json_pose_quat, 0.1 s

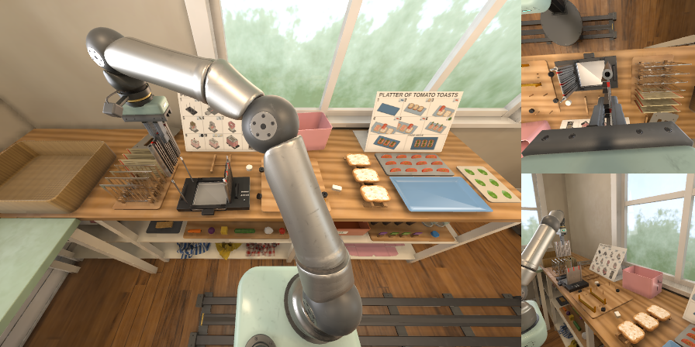R 429 449 1144, 1 -1 -100, -2 100 -1, 11. Base. Camera 9 150 1480, 64 0 -77, 0 -100 0
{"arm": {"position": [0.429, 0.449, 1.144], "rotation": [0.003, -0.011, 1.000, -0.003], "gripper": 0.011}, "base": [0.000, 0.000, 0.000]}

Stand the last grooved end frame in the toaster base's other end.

{"arm": {"position": [0.429, 0.450, 1.137], "rotation": [0.001, -0.012, 1.000, -0.002], "gripper": 0.000}}
